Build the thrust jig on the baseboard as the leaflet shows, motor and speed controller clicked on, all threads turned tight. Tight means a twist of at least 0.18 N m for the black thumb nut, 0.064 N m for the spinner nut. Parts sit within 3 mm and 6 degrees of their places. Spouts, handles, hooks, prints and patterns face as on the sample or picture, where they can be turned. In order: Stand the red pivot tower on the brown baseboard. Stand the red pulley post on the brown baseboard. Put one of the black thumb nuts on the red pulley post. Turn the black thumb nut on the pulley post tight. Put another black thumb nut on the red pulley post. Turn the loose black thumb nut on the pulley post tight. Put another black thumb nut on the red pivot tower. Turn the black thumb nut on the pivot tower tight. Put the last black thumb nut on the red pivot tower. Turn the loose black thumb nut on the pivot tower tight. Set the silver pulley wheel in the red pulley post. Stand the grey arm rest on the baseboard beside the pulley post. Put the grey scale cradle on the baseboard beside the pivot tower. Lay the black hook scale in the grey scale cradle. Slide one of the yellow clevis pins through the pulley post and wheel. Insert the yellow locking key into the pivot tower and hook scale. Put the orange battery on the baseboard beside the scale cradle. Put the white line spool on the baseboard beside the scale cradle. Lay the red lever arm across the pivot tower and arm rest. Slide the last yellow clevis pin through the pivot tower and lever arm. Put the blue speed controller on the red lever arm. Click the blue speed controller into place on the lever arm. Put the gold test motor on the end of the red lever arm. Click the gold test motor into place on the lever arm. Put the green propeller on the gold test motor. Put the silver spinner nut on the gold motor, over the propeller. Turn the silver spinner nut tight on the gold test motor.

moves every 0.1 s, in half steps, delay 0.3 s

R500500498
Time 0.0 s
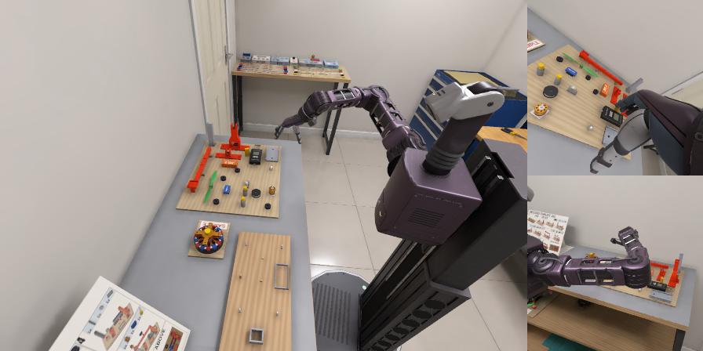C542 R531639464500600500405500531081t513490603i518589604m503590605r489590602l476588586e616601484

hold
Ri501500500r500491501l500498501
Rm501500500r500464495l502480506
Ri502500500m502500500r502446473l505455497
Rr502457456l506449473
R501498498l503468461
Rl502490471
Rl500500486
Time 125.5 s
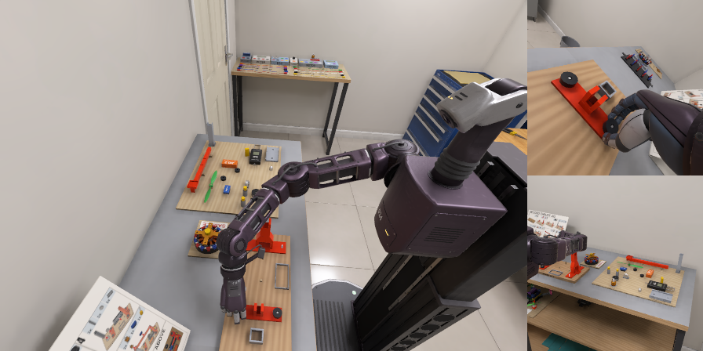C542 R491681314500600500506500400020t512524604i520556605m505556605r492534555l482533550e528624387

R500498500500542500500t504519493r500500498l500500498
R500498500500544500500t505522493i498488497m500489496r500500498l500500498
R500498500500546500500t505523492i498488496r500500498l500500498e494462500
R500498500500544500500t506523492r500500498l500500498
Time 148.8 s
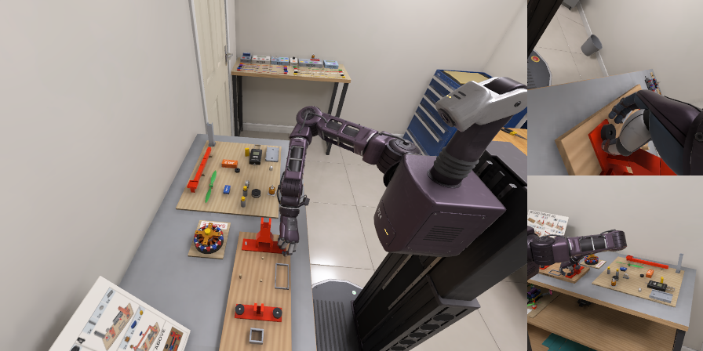C542 R526680363470595491527500404033t509514605i520559605m505560605r492534555l482533550e547607445

R459500494t497496501e482494484
R449500486t497496501m499495499e476500477
R462502479m498492499e476502477
R489502466m499493499e472492470
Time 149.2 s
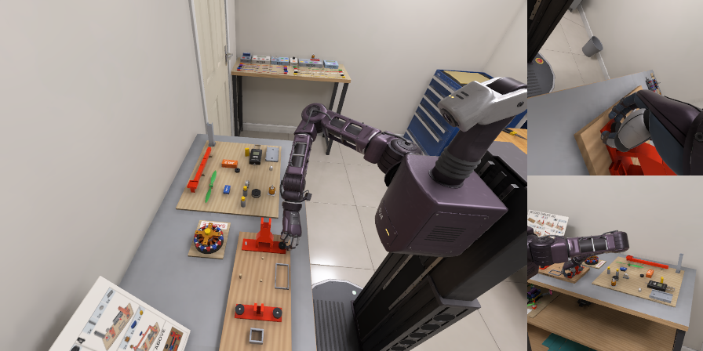C542 R527680369470595491528500404026t516523604i520559605m506564606r492534555l482533550e551606448

R518502465i498494499m500499500
R532498482i499498500
R534498498m500502500
R538498505i500501500
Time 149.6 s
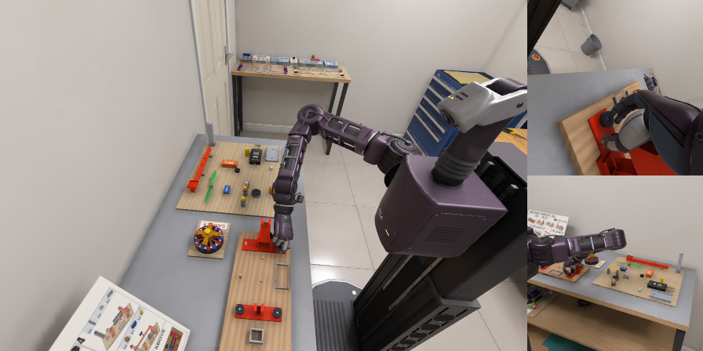C542 R520680364470595491527500404028t513519605i520561605m505558605r492534555l482533550e546605443

R533498515t505506499
R519498534t505508499e539512540
R495500538e533508533
R474500519t500501500e508502508
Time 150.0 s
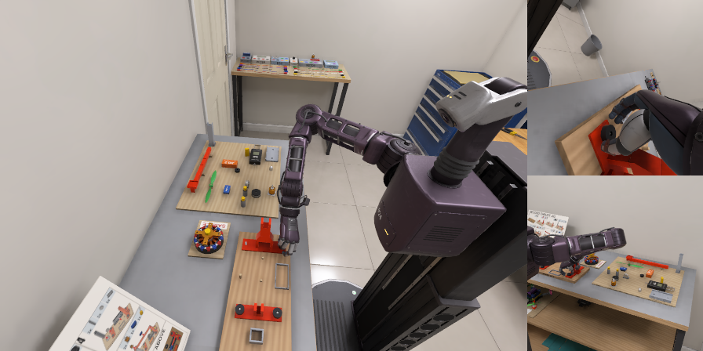C542 R526680363470595491527500404034t509513605i519559605m505559605r492534555l482533550e546605443

R458500496t499499500
R449500486m499495499
R464502478m499491499
R491502465i499495500m500493499
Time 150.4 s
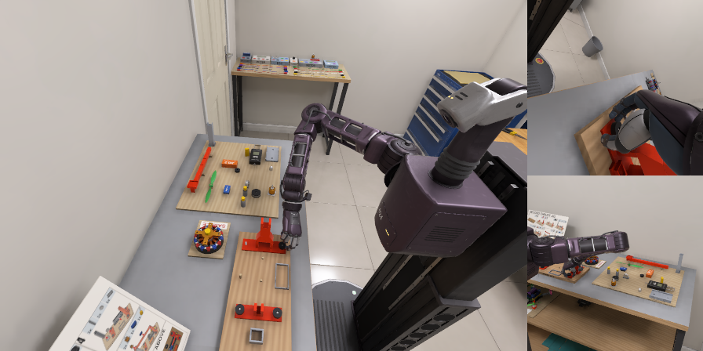C542 R527680369471595491528500404029t514520604i519560605m506564606r492534555l482533550e551606448

R517500463i499493499m500499500
R530498480i500497500e495494495
R534498498i501500500e506498509
R538500505i500501500m500501500e512498516
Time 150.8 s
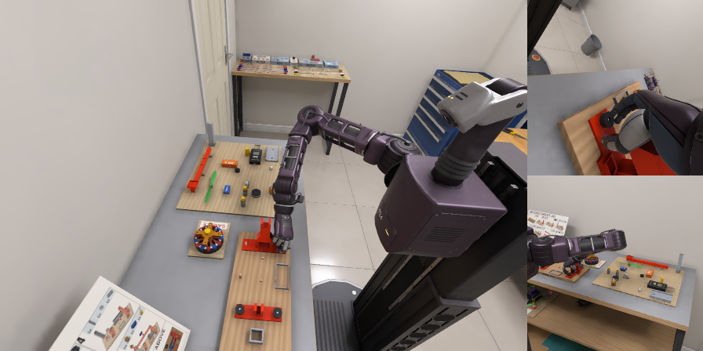C542 R521680364471595491527500404028t513519604i520561605m505558605r492534555l482533550e547606444

R533498516t505507500i500501500e520500522
R517498535t505509500e536504538
R495500538t502505500e533506533
R473502517t500501500e508508506
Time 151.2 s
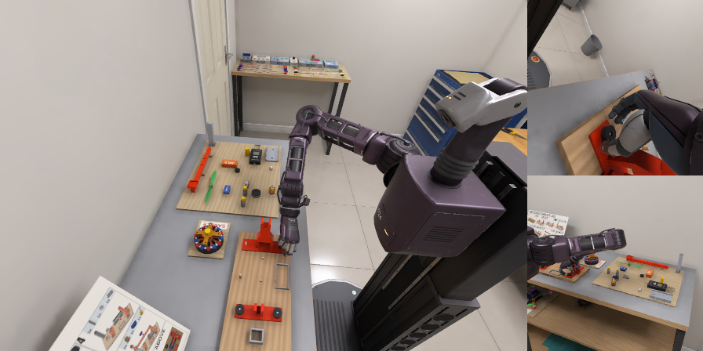C542 R526680363470595491527500404034t509513605i520559605m505559605r492534555l482533550e547606444

R459500494t499498500e486504487
R449500486e478502479
R462502479m499492499
R489502466m499493499
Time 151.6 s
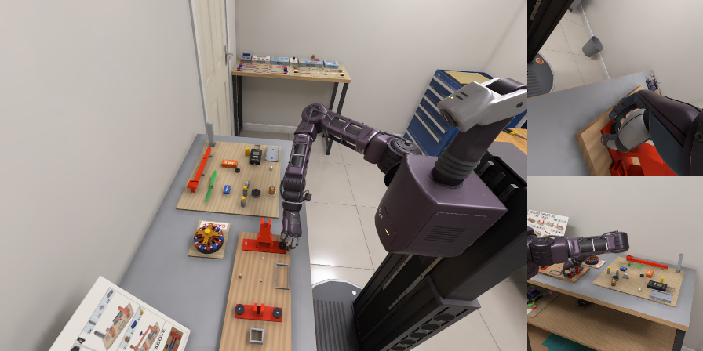C542 R527680369470595491528500404028t514521605i520559605m506564606r492534555l482533550e551607448

R518500465i499494499m500499500
R532498482
R534498498i500499500
R538498505t502504499i500501500m500501500
